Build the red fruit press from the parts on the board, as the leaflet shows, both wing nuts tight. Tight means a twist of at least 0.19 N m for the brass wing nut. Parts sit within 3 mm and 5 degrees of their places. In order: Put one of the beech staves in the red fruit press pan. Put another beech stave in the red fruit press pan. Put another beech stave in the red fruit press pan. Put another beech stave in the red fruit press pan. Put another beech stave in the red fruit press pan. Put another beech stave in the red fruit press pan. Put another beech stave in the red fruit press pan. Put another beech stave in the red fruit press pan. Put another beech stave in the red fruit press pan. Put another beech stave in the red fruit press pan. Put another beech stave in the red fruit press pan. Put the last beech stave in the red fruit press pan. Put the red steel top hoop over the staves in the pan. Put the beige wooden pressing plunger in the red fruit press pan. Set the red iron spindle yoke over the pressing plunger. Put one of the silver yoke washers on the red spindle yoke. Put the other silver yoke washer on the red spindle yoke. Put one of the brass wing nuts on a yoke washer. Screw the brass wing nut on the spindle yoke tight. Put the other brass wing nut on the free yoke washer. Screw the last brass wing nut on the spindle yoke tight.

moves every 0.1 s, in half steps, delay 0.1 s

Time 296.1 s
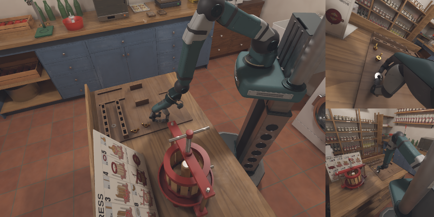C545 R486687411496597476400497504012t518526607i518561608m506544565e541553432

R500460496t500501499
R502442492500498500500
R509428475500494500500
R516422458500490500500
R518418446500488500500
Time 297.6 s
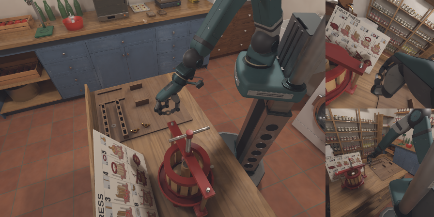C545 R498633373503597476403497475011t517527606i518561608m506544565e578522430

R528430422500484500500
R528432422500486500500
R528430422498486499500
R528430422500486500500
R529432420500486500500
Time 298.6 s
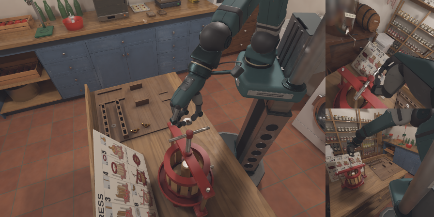C545 R513599331510597479415498448011t517527606i518561608m506544565e586521423

R531546412498486499500
R530564419499488502500
R528572427497490501500
R525574436497492501500
R520574445500492500500
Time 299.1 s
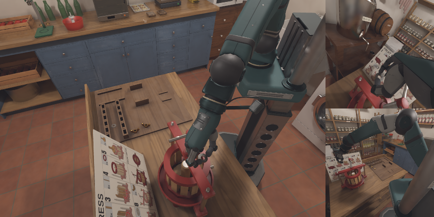C545 R521611308513597480421498438011t517527606i518561608m506544565e581530407

R514566465
R506552485497498501500
R504528497t500501499i501496499
R502510501t500500499i500497499m500500501
Rm500500502
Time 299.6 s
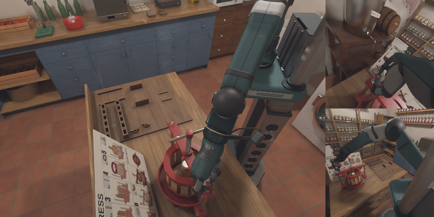C545 R524626300514597480424497435011t517527606i518561609m506544565e579538399

Ri500496498
Rm500500502
hold
hold
hold
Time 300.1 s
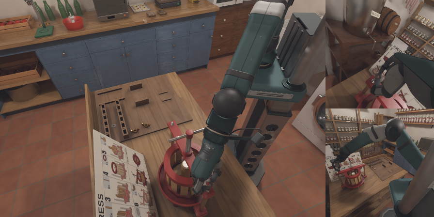C545 R524626300514597480424497435012t517526606i518561609m506544567e579538399

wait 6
R504506497
R506512494
R504514493500498500500
R503514495
R503512499
R502510501
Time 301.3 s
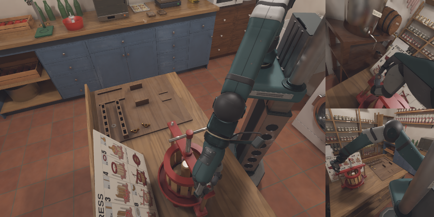C545 R525629298514597480425497434012t517526606i518561609m506544567e578540397

hold
hold
hold
R500502500
R500504500
R500504500
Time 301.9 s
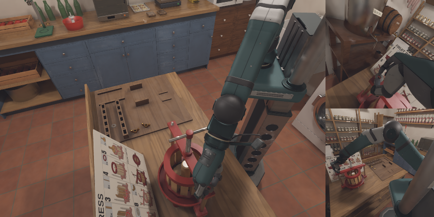C545 R525631298514597480425497434012t517526606i518561609m506544567e578540397

R499504502
R499504502
R500504500
R500504500
hold
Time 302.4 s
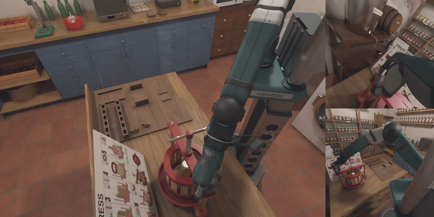C545 R525632298514597480425497434012t517526606i518561609m506544567e578541397

hold
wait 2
R500502500
R500506500
R500506500
R502506501
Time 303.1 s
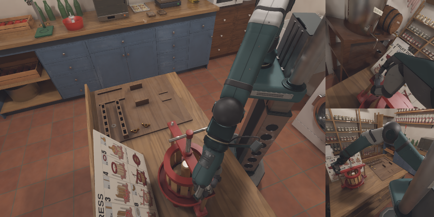C545 R525633298514597480425497434012t517526606i518561608m506544567e578541396

R502506501
R500506500
hold
hold
hold
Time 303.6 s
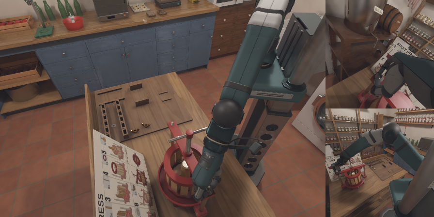C545 R525634298514597480425497434012t517526606i518561608m506544567e577542396

Ri500499500
Rt500499500i500499500
Rt500498500i500502500
Rt500495501i500505499
Rt499493500i499512499m500500502
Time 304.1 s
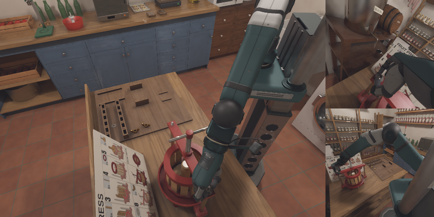C545 R525634298514597480425497434013t517525606i518561609m506544567e577542396

Rt499497500m500499504
Rt499500500m500499505
Rt500502500m500500504
Rm500500503
hold
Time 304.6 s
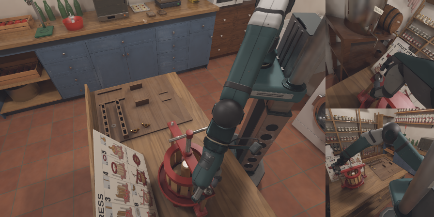C545 R525634298514597480425497434022t516521606i517573608m506543573e577542396

Rm500500501
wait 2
R499480502
R499464502
R501472503
hold
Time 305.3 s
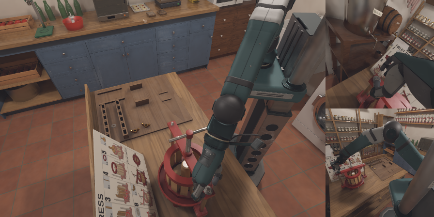C545 R525630298514597480425497434022t517521606i517573608m506543574e578540397

hold
hold
hold
Rt513507503i500507503m500500506
Rt537524501i500528509m498510531
Rt548544490i504554501m497553551
